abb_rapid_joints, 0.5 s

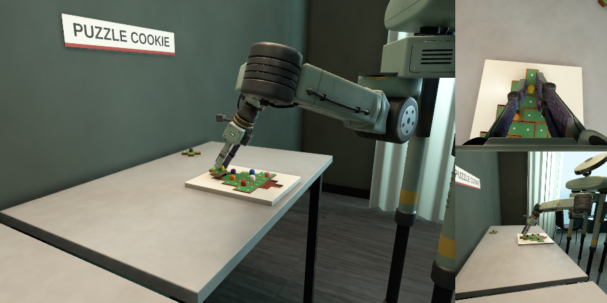R joints -50 106 89 135 107 71 -79, 666 -137 62, 48 -12 -87, -23 -97 1, 17. Torso joints 617. Base. Camera 421 811 336, 22 -95 -24, -97 -23 0
MoveAbsJ [-49.8,106.2,89.4,134.8,107.5,70.6,-78.6], vmax, fine, tool0;
g_MoveTo 17.0;
Set_torso [617.0];
Set_base [0.0,0.0,0.0];

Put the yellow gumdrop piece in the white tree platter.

MoveAbsJ [-49.5,105.6,90.8,135.1,109.1,70.4,-79.4], vmax, fine, tool0;
g_MoveTo 13.3;
